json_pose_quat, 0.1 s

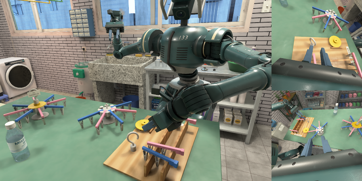R 310 -289 391, 56 56 -61, 71 -71 0, 30. L 544 219 137, 8 -73 -68, -99 -11 0, 26. Base. Camera 896 559 462, -61 -70 -37, -74 67 -4
{"right": {"position": [0.310, -0.289, 0.391], "rotation": [0.167, -0.830, -0.343, -0.406], "gripper": 0.030}, "left": {"position": [0.544, 0.219, 0.137], "rotation": [0.268, 0.684, -0.611, 0.297], "gripper": 0.026}, "base": [0.000, 0.000, 0.000]}

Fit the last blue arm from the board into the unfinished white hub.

{"left": {"position": [0.550, 0.271, 0.132], "rotation": [0.256, 0.700, -0.598, 0.296]}}
